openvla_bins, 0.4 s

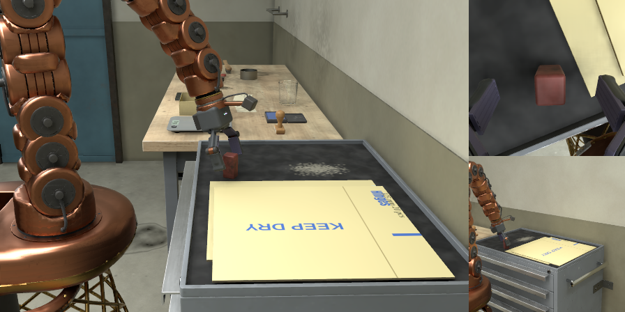R -10 14 1094, 30 93 21, -37 31 -87, 96. Camera 419, 0 -94 -34

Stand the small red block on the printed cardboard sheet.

131 129 125 128 125 127 255
